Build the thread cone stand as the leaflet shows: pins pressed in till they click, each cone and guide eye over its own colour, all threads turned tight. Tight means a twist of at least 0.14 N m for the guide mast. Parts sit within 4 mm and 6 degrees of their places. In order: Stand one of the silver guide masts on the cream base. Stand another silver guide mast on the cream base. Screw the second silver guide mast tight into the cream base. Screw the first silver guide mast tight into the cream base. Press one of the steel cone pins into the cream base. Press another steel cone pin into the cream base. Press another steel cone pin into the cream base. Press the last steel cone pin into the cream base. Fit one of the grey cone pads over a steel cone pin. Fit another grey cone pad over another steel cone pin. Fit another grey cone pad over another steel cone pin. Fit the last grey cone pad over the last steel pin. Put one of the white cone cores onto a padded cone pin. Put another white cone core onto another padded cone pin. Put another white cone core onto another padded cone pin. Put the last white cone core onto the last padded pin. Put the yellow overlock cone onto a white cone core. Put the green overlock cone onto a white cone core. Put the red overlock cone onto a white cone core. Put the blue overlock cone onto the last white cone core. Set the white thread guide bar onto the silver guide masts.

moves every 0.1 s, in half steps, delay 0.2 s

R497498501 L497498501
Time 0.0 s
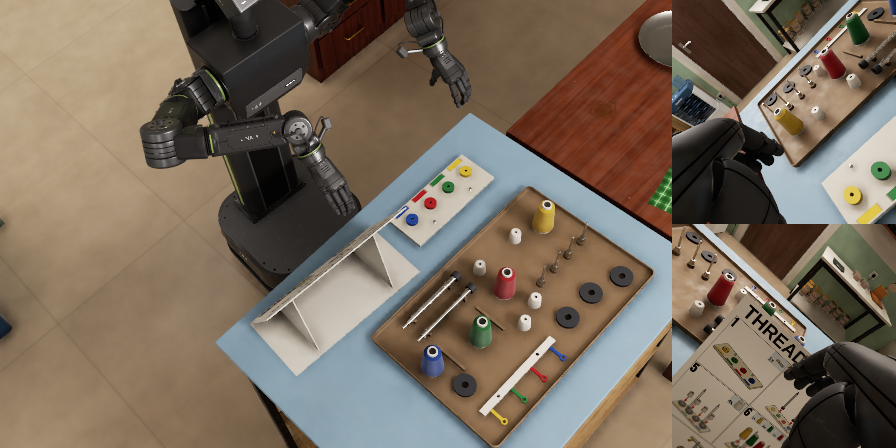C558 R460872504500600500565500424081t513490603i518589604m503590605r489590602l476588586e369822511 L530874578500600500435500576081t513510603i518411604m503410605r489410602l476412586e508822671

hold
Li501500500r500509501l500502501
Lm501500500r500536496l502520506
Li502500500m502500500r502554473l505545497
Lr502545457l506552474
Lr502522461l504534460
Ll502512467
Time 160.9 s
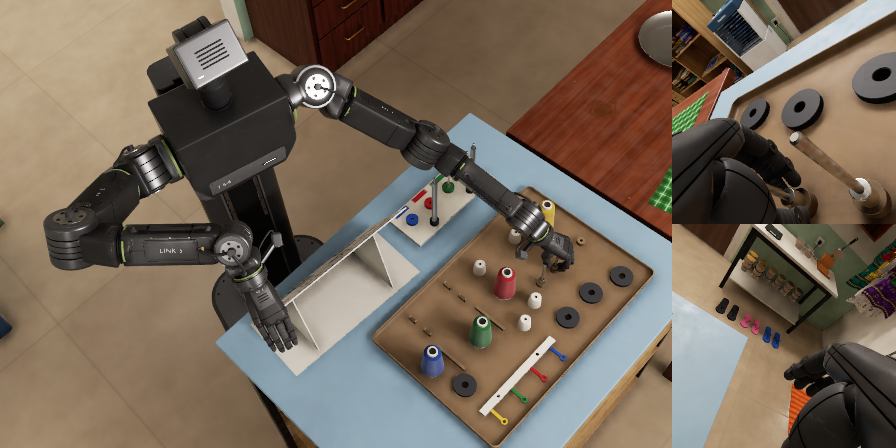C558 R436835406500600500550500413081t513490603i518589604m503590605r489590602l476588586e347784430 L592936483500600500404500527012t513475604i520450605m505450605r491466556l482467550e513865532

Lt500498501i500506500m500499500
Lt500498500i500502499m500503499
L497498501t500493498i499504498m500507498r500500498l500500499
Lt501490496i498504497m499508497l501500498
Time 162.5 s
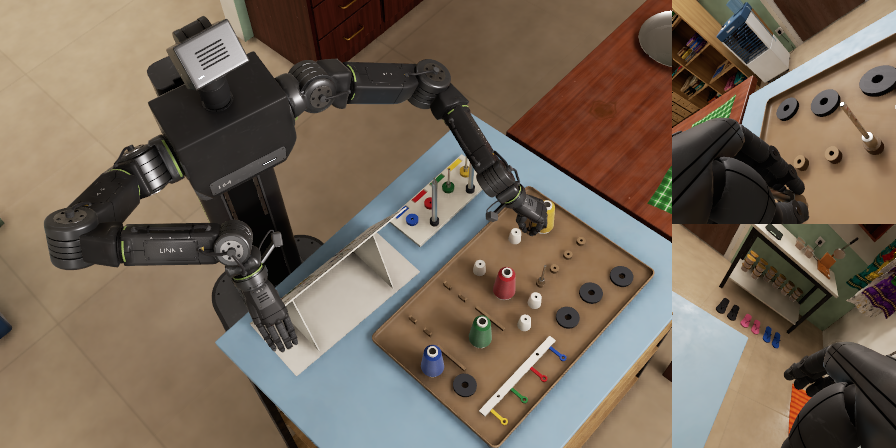C558 R436835406500600500550500413081t513490603i518589604m503590605r489590602l476588586e347785430 L571914501502600500405502530005t513472605i519456605m504453606r492466549l482467544e517847577

L386492580501508504500r500499499l500499499
L386494584502506507500
L387496589502504507500
L389500589502504505500
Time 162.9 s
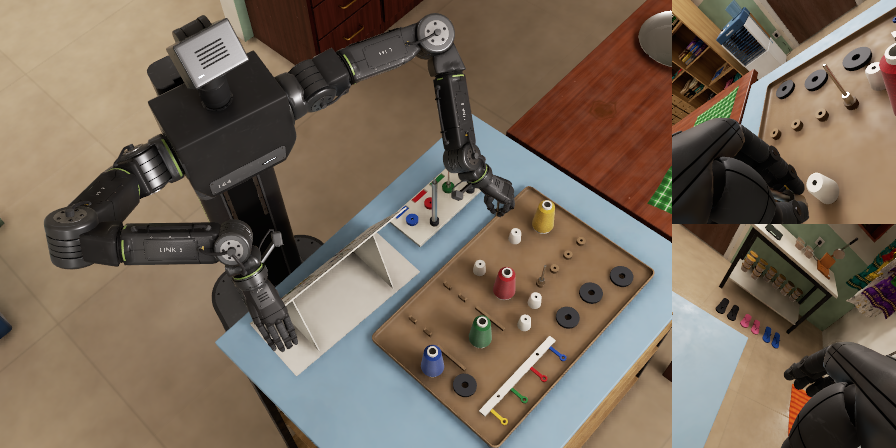C558 R436835406500600500550500413081t513490603i518589604m503590605r489590602l476588586e347785430 L553912514502600499406503534005t513472605i519456605m504453606r492465548l482466543e520815577

L388510585501504503500
L385522575501504503500
L393540561501504503500
L404560546
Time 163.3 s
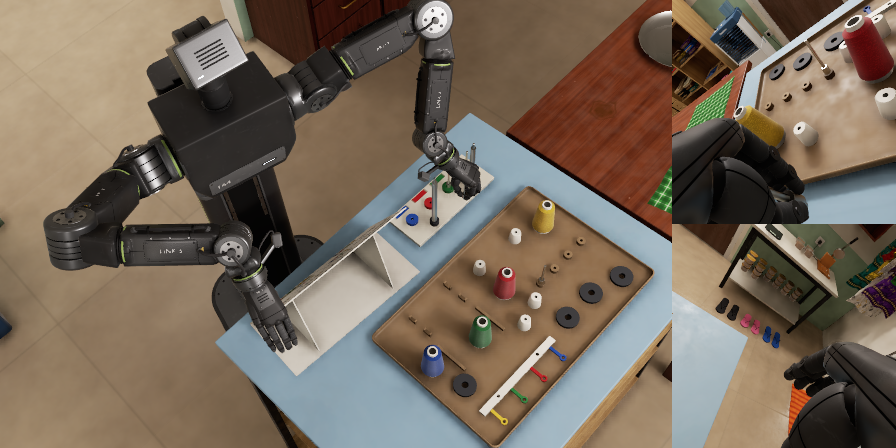C558 R436835406500600500550500413081t513490603i518589604m503590605r489590602l476588586e348785430 L533913529501600500407501536005t513472605i519456605m504453606r492465547l482465543e518806578

L429570532500502500500
L455568518500502500500t498489496i499504498m501507496r499499499
L477552511
L490530505m500507497
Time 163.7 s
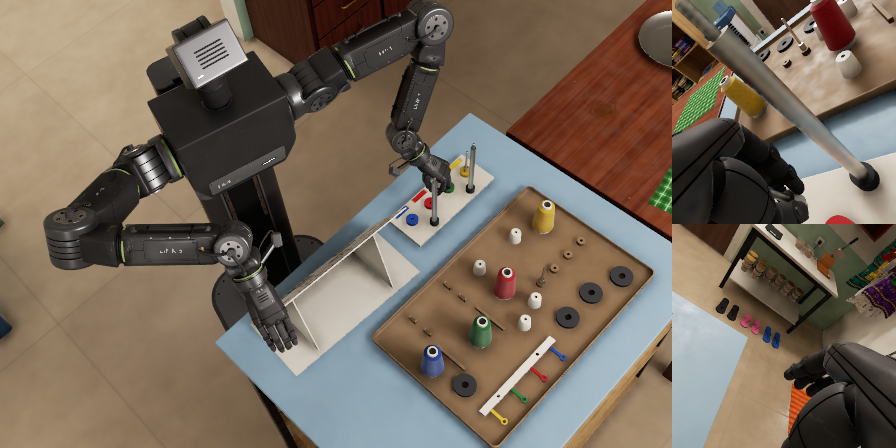C558 R436835406500600500550500413081t513490603i518589604m503590605r489590602l476588586e348785430 L519922536500600500407500538005t513472605i519456605m504453606r492465547l482465543e518815580

Lt500487496
Lt500488496i500503499
hold
hold
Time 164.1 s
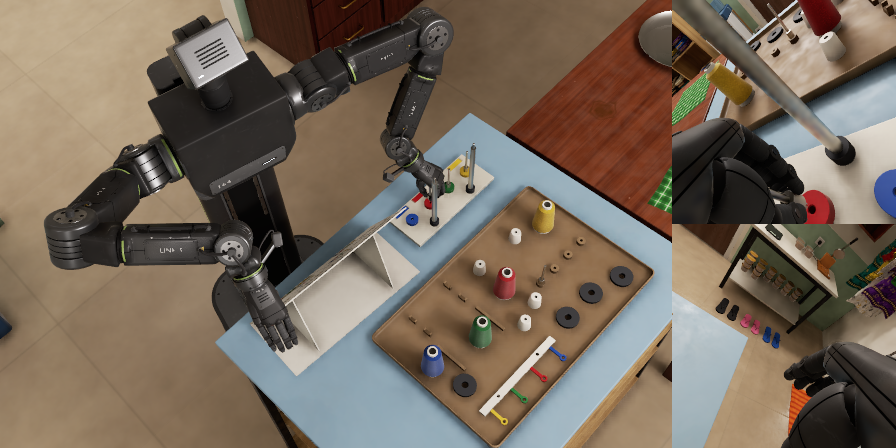C558 R436835406500600500550500413081t513490603i518589604m503590605r489590602l476588586e348785430 L517929537500600500408500538006t512473604i519456605m505452606r491464547l482465543e518823582

L500504500508500503500m500508496
L500510500511500504500
L500510500511500506500
L500506500
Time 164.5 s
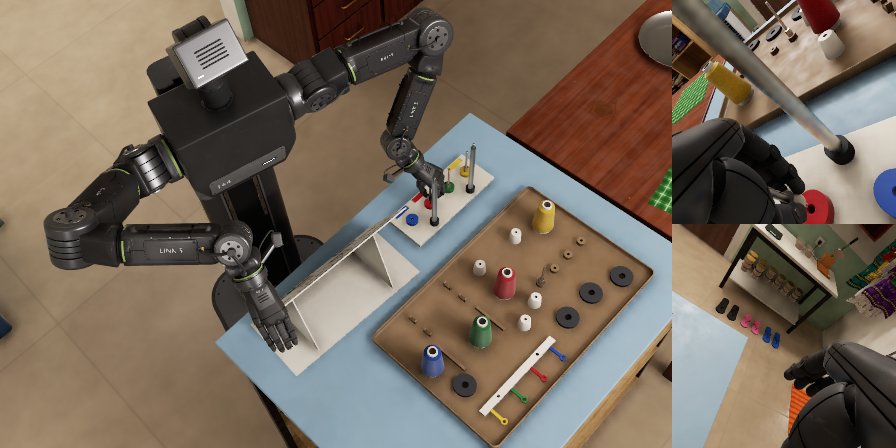C558 R436835406500600500550500413081t513490603i518589604m503590605r489590602l476588586e348785430 L517930537499600504408497538006t512473604i520456605m505453606r491464547l482465543e518824582

L500508500
L497510501t501489496
L497514501
L497514501
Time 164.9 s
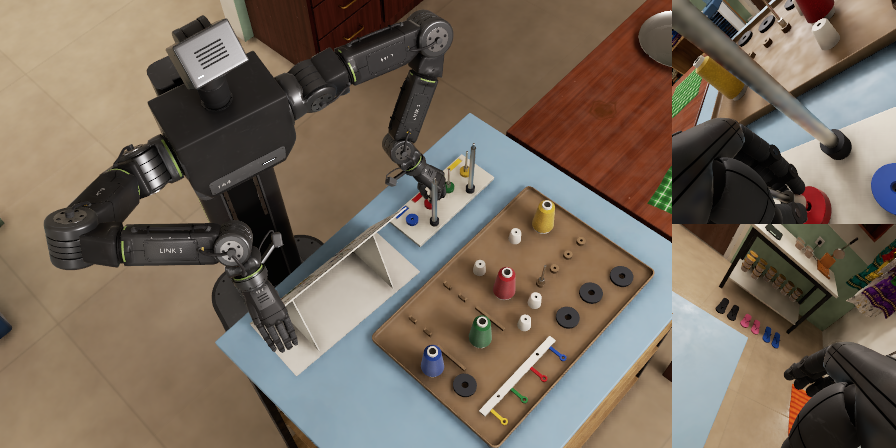C558 R436835406500600500550500413081t513490603i518589604m503590605r489590602l476588586e348785430 L517931537497600506408495538006t512473604i520456605m505453606r491464547l482465543e518826582

Lt501488496
Lt501486496i499504499m499509496
Lt502485495
Lt502484495i498505498m499510495
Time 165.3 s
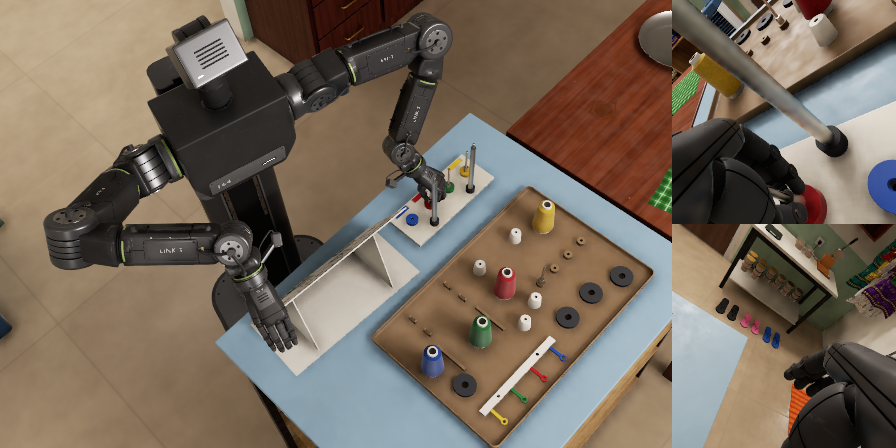C558 R436835406500600500550500413081t513490603i518589604m503590605r489590602l476588586e348785430 L517933537497600506408495538006t512473604i520456605m505453606r491464547l482465543e518827582

hold
L497504501
L497508503
L497514503
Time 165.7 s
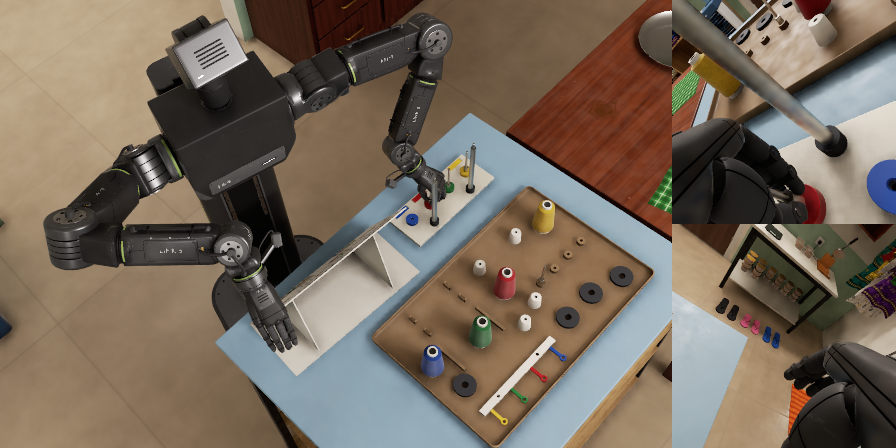C558 R436835406500600500550500413081t513490603i518589604m503590605r489590602l476588586e348785430 L517933537497600506408495538005t513472604i519456605m504453605r491464547l482465543e518827582

L497520503
L497522501
L497520501500500500500
L497512501
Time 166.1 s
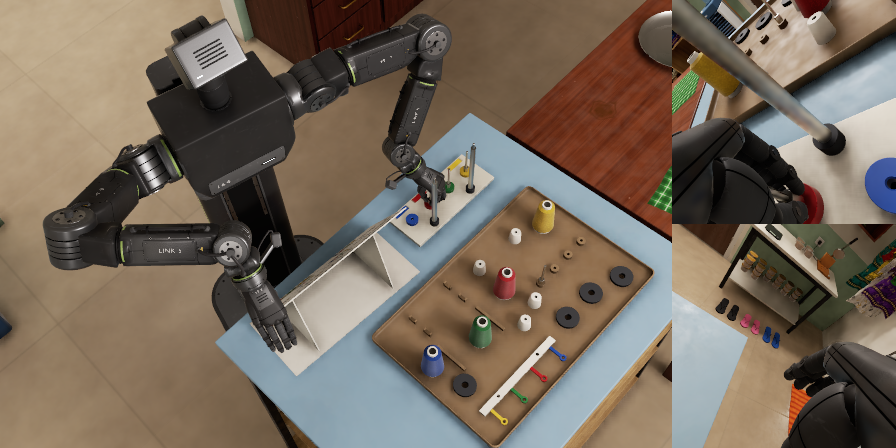C558 R435835406500600500550500413081t513490603i518589604m503590605r489590602l476588586e348785430 L517935537497600506408495538005t513472604i519457605m504453605r491464547l482465543e518829583

L497504503t501485495i499506498m500509497
L497498503
L497492503
L497490501
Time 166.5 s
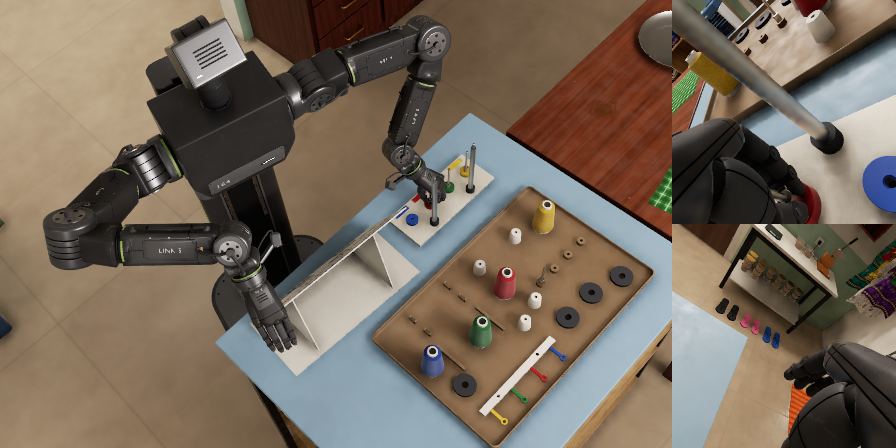C558 R435835406500600500550500413081t513490603i518589604m503590605r489590602l476588586e348785430 L517935537497600506408495538005t513472604i520457605m504453606r491464547l482465543e518829583

L497490501
Lt500487496i498505498
Lt500485495i498506497m500510495
hold
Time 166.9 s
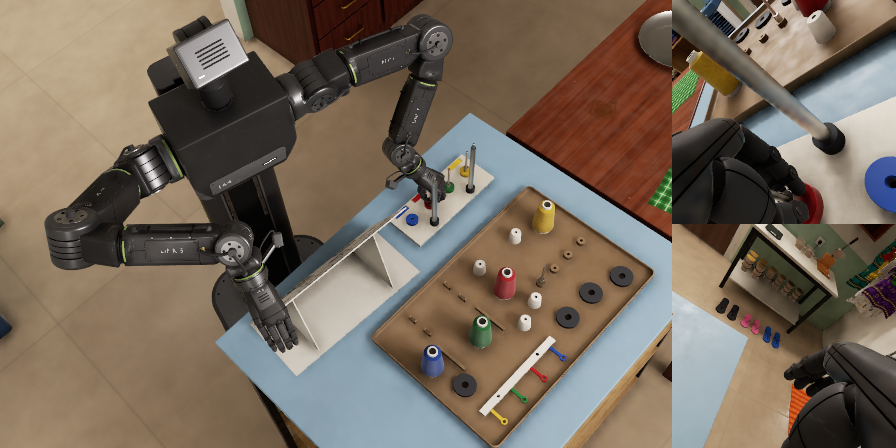C558 R436835406500600500550500413081t513490603i518589604m503590605r489590602l476588586e348785430 L517934537497600506408495538005t514472604i520457605m504453606r491464547l482465543e518828582

L497494501t500486495
L497498501
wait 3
L497498501
hold
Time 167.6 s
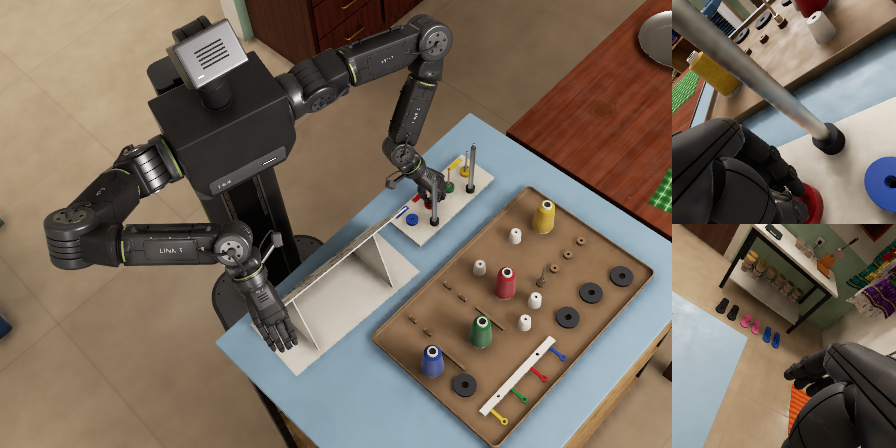C558 R436835406500600500550500413081t513490603i518589604m503590605r489590602l476588586e348785430 L517934537497600506408495538005t514472604i520457605m505453606r491464547l482465543e518829582

hold
Li499505498m501511494
Lt500487496
L497496501t500494498i499502499m500505497
L497494501t499500500i499500500m499500500
Lt500501500i500499500m499499500
L497494501t500501500i500499500m499499500
Lt500502500i500498500m499498500
Lt500503500i500497500m499497500
Lt499508500i500486500m500490499r500500501l500502502
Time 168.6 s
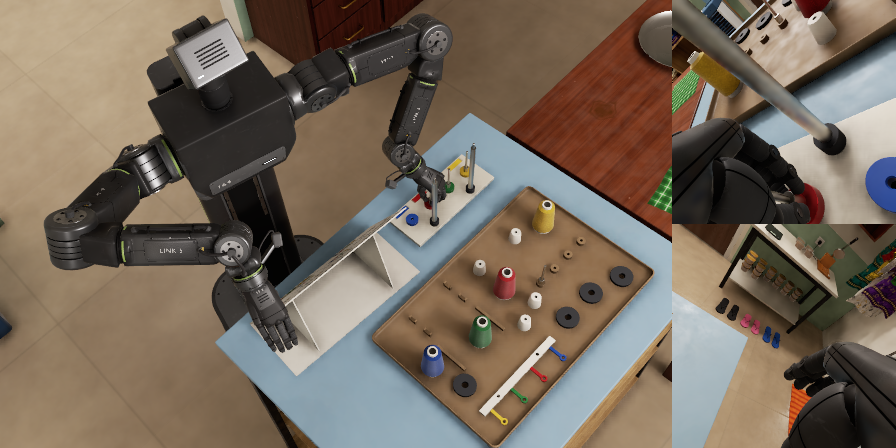C558 R436835406500600500550500413081t513490603i518589604m503590605r489590602l476588586e348785430 L517934537497600506408495538009t514474605i520455605m504451607r491464547l482465543e518828582

Lt499505500m501492499r500502505l500501504
Li500490500m502494499r500501504
Li500497500r500502506l501500502
Ll501501503
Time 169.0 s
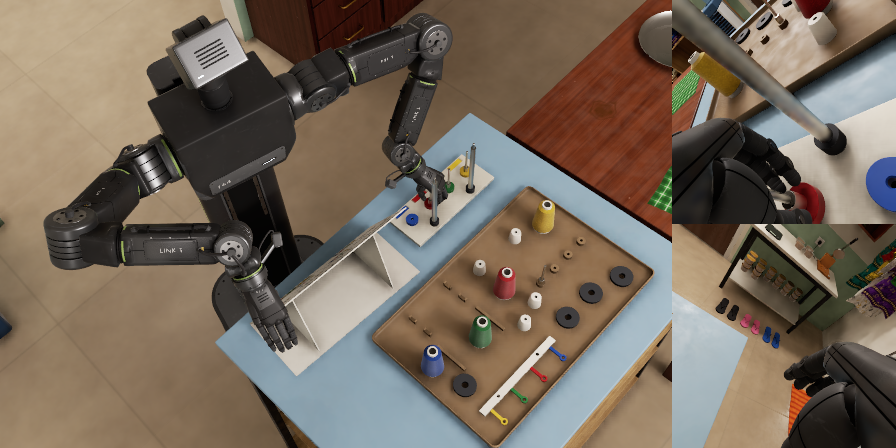C558 R436835406500600500550500413081t513490603i518589604m503590605r489590602l476588586e348785430 L517934537497600506408495538025t513480605i520443605m504442606r491465550l481467545e518828582

Lr500501504
Lt500499500
Ll500500501
L498480499l500500501
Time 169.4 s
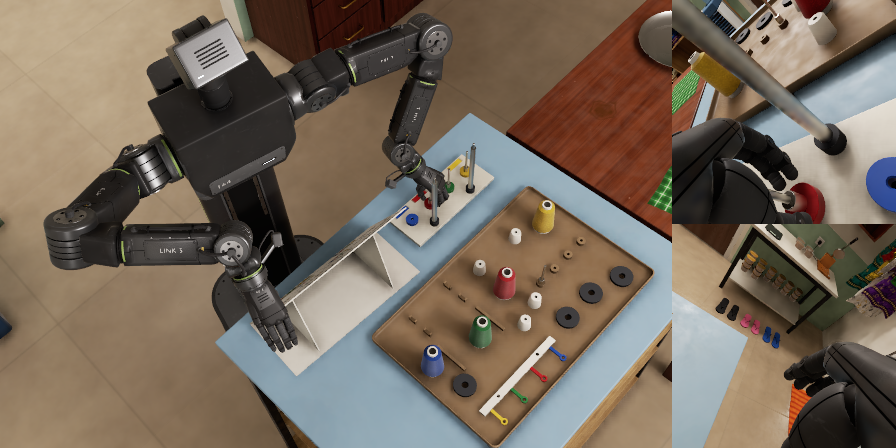C558 R436835406500600500550500413081t513490603i518589604m503590605r489590602l476588586e348785430 L517934537497600506408495538026t513480605i520442605m505441606r491466555l482468549e518828582

L497452501
L497418501
L497390501
L517388487500498500500
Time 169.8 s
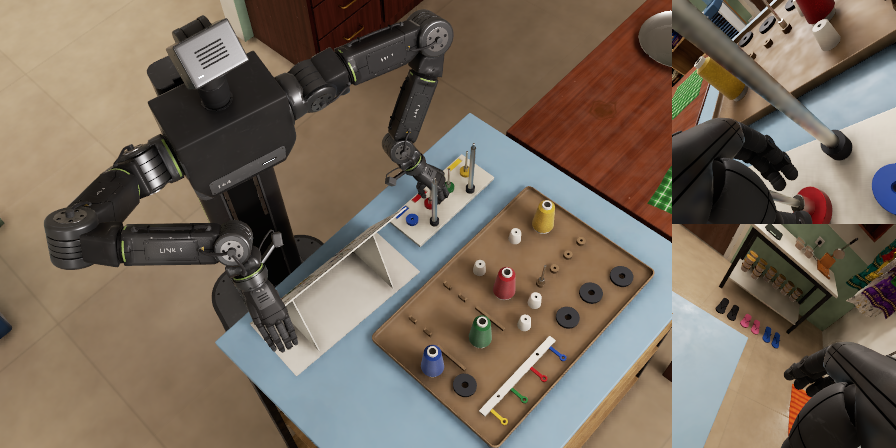C558 R436835406500600500550500413081t513490603i518589604m503590605r489590602l476588586e348785430 L517927537497600506408495538025t513479605i520442605m505441606r491466555l482468549e518821581

L547408466500494500500
L576436445498490499500
L597460431498488499500
L607472424498486499500e509512486
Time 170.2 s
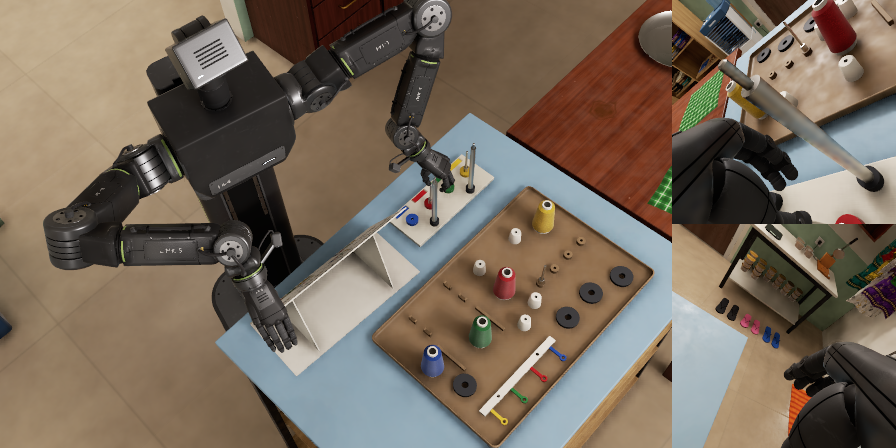C558 R435835406500600500550500413081t513490603i518589604m503590605r489590602l476588586e348785430 L524911532497600506407495536025t513479605i520442605m505441606r491466555l482468549e517803578

L612476422497484497500e514532490
L610478421497482497500e517556495
L610478419497482497500e515592505
L608478420497482497500
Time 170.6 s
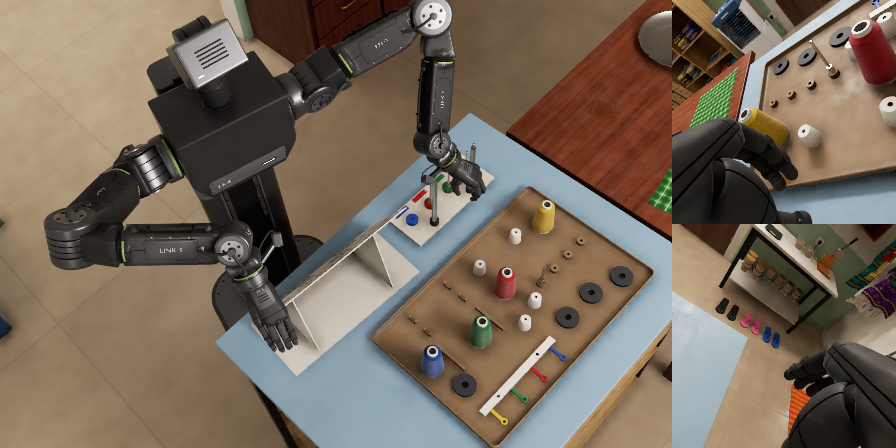C558 R436835406500600500550500413081t513490603i518589604m503590605r489590602l476588586e348784430 L543906519497600505404496527025t513479605i520442605m505441606r491466555l482468549e519808576

L606478430497480497500e487714523
L602480435497478497500e480722486
L598480425497480497500
L591478410499482497500e502624384
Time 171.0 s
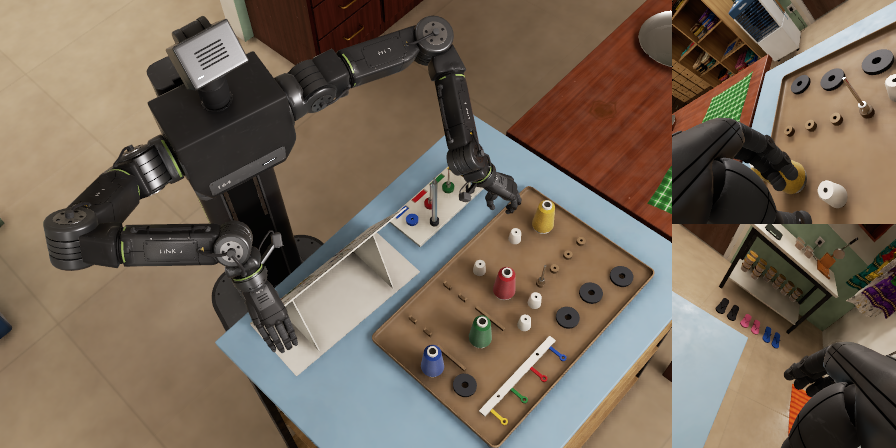C558 R436835406500600500550500413081t513490603i518589604m503590605r489590602l476588586e347785430 L563902506498600503401497515025t513479605i520442605m505441606r491466555l482468549e518838579

L584470399499484497500e514566362
L570466391498484495500e519526356
L548470386498484495500e512508355
L525496396498484495500e501510370
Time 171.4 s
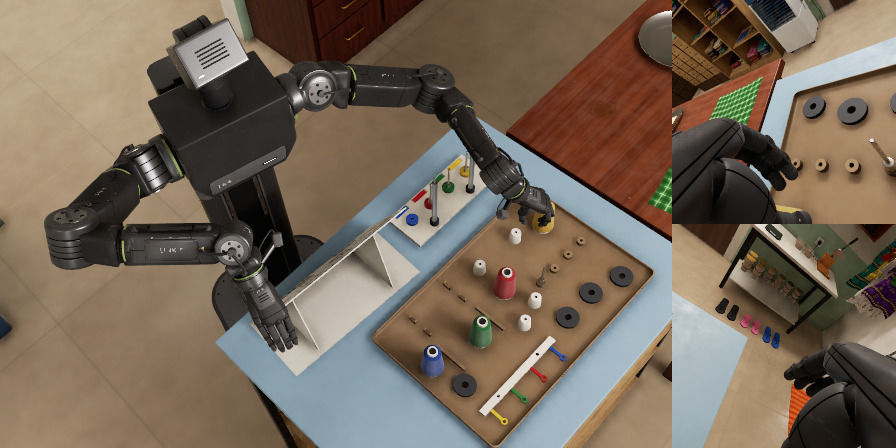C558 R436835406500600500550500413081t513490603i518589604m503590605r489590602l476588586e348785430 L577899492497600502400497506025t513479605i520442605m505441606r491466555l482468549e519853564

L507542422498484495500e486522397
L498576452499486496500
L496584477499490496500
L495566492499494496500
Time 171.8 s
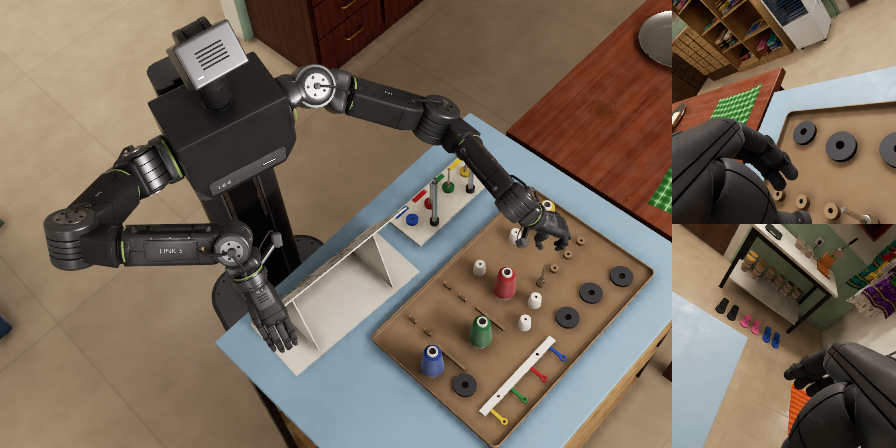C558 R436835406500600500550500413081t513490603i518589604m503590605r489590602l476588586e347785430 L582901475498600500400498496025t513479605i520442605m505441606r491466555l482468549e520855542

L496538499
hold
hold
hold
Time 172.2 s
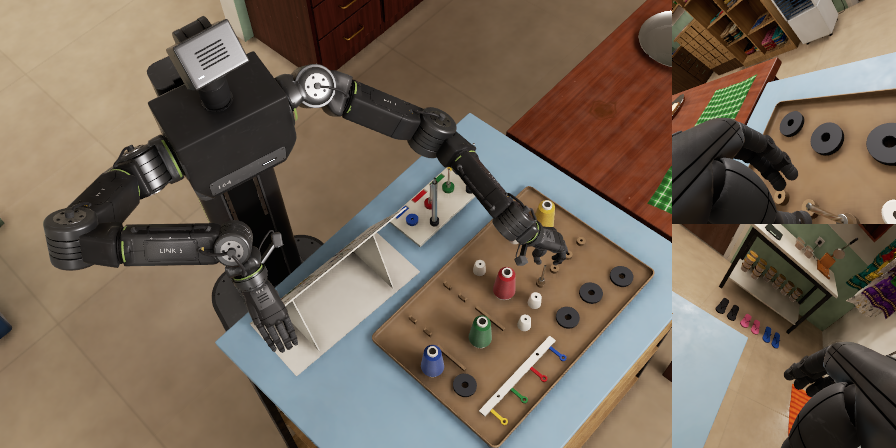C558 R436835406500600500550500413081t513490603i518589604m503590605r489590602l476588586e347784430 L582912474499600500400499493025t513479605i520442605m505441606r491466555l482468549e517860536

L496498501
L496506501
L497524503
L497548503500498500500
L497572501
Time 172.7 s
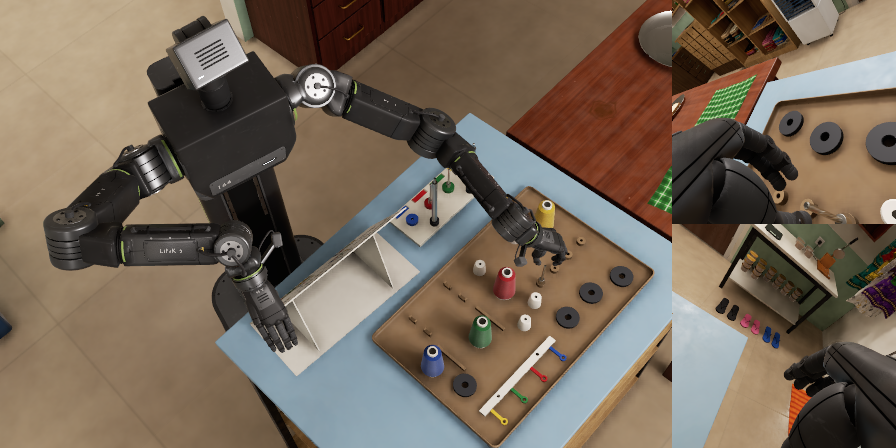C558 R436835406500600500550500413081t513490603i518589604m503590605r489590602l476588586e347784430 L582913474499600500400499493025t513479605i520442605m505441606r491466555l482468549e516860536

L497584501
L496586501
L496576501
L495560502
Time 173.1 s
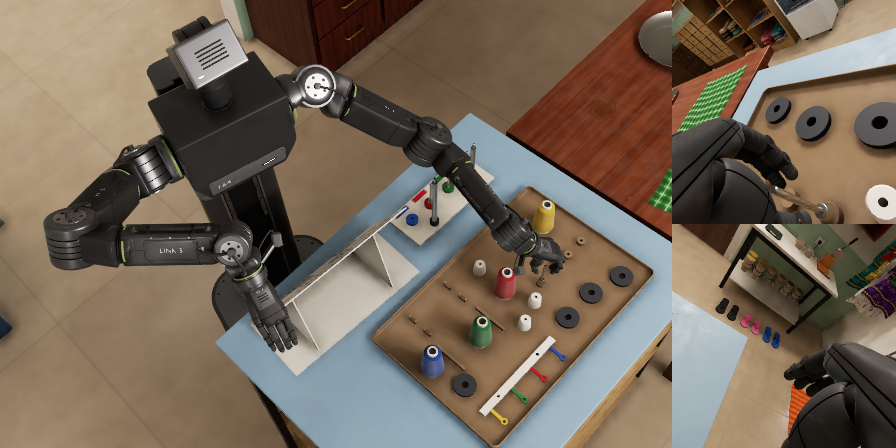C558 R436835406500600500550500413081t513490603i518589604m503590605r489590602l476588586e347784430 L582927474499600500400499492025t513479605i520442605m505441606r491466555l482468549e513864531

L497540503
L497520503501500498500
L497506501
hold
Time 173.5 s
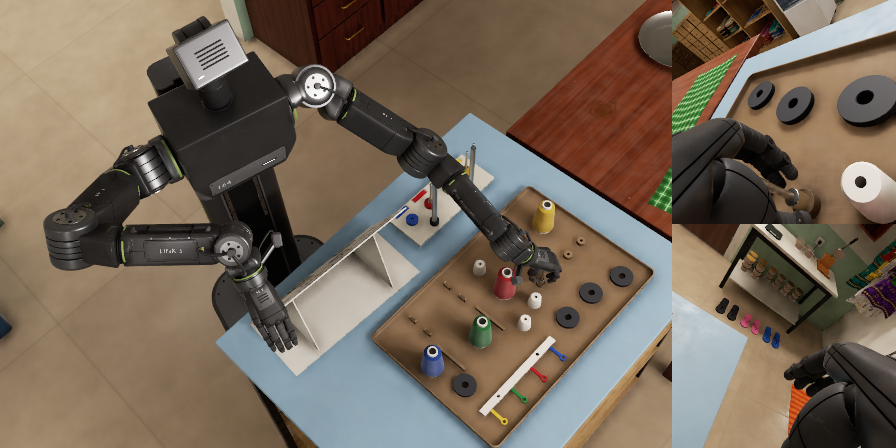C558 R436835406500600500550500413081t513490603i518589604m503590605r489590602l476588586e347784430 L582936474499600500400499492025t513479605i520442605m505441606r491466555l482468549e510866526

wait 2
Lt500495500i500504500m500506500
hold
Lt500495500i500504500m500506500
Lt500495500i500505500m500506500
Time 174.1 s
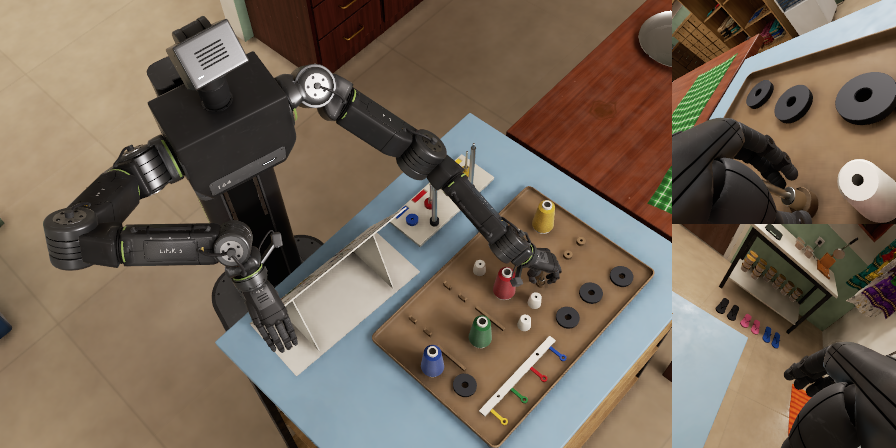C558 R436835406500600500550500413081t513490603i518589604m503590605r489590602l476588586e347784430 L582936474500600500400500492021t513477605i520443605m505444606r491466555l482468549e510866525

Lt500495500m500506500
Lt500495500i500505500m500506500
Lt500500499i500505500m500501499
Lt500500499i500505500
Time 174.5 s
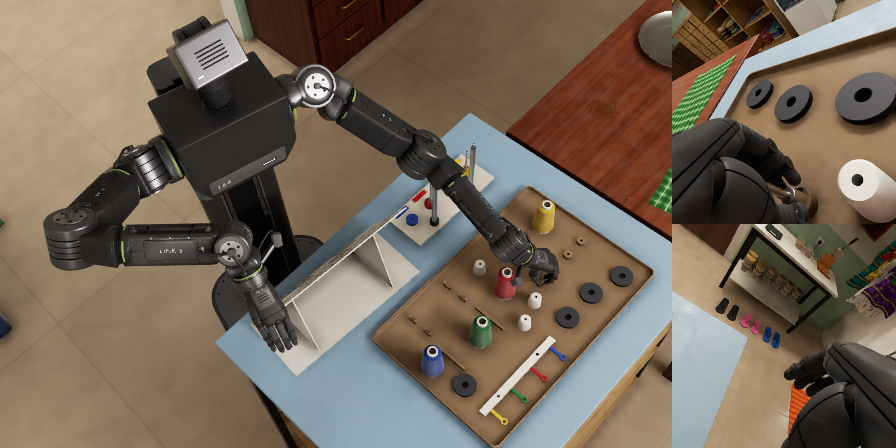C558 R436835406500600500550500413081t513490603i518589604m503590605r489590602l476588586e347784430 L582936474500600500400500492010t513472605i520449605m505450606r491466555l482468549e510866525

Li500505500
Lt500497499i500501499m500502499
Lt501492498i499502499m500504499r500500499
Lt501488497i499504498m500506498r500500497l501499498
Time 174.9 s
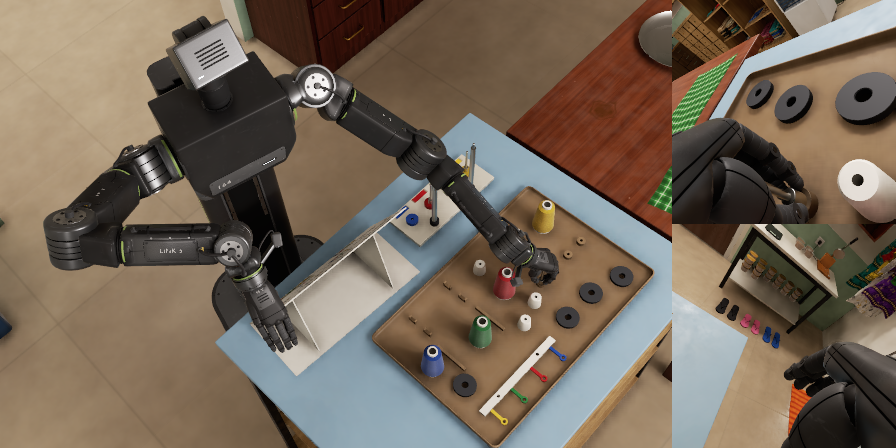C558 R436835406500600500550500413081t513490603i518589604m503590605r489590602l476588586e347784430 L582936474500600500400500492009t513473604i520453606m505450605r491466555l482468549e510866525

L497488501
L497472501i499505498
L497466503r500500498l501500498
L497474503r500500498
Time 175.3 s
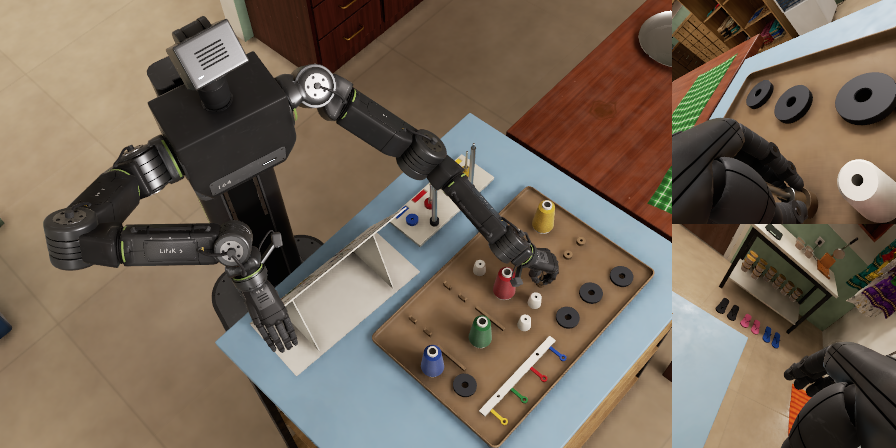C558 R436835406500600500550500413081t513490603i518589604m503590605r489590602l476588586e347784430 L582935473500600500400500492007t513471604i520453605m506451605r491466553l482467548e510866526

Lr500500498l500500498
L497494501
Lr500500498l500500498
hold
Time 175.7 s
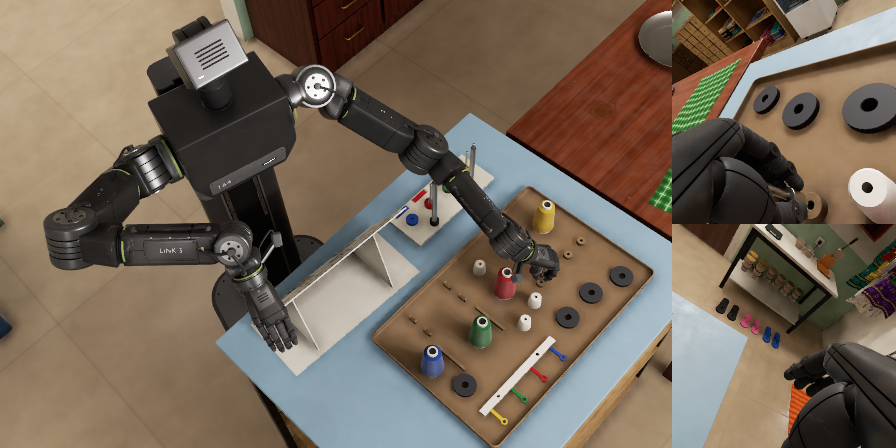C558 R436835406500600500550500413081t513490603i518589604m503590605r489590602l476588586e347784430 L582932474500600500400500492007t513471604i520453605m506451605r491466551l482467546e511866528

L498494499
L497484490500502500500r500499498l500499499
L499464474500506500500e509480482
L498438448500512500500e513464471
L495404421500518500500e515448459
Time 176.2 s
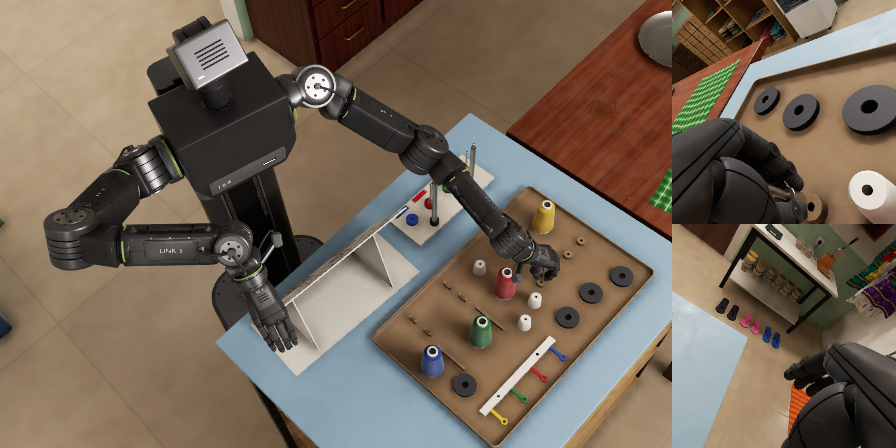C558 R436835406500600500550500413081t513490603i518589604m503590605r489590602l476588586e347784430 L582930473500600500400500493007t513471604i520453605m506451605r492466549l482466544e512865528

L483370396500526500500e517432453
L462336377498536499500e523416455
L432308371498544499500e528400465
L398302384500552500500t501489496m499507497r500499499l500499499e531390486
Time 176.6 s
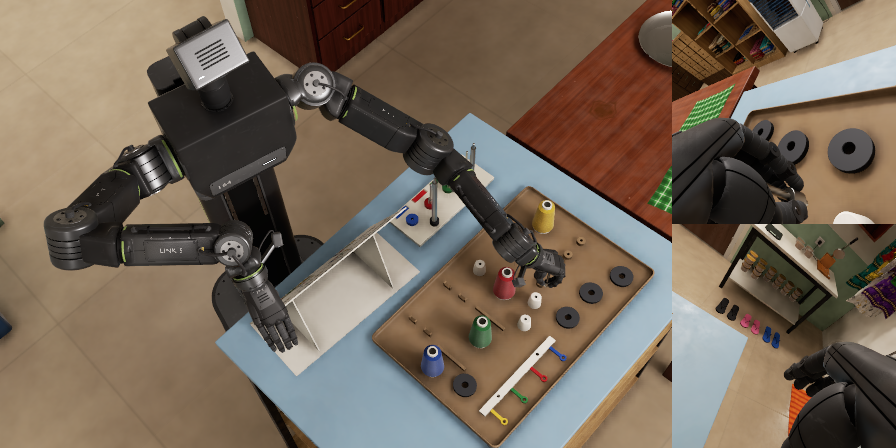C558 R436835406500600500550500413081t513490603i518589604m503590605r489590602l476588586e347784430 L581914458500600500400500505007t513471604i520453605m506451605r492466548l482466543e515854521

L371326417500554500500t501487496i498505498e535390510
L358368459500550500500t501486495i498506498m499508497e534398536
L357412501501544503500r500499499e531408556
L364450535503538503500e526418563
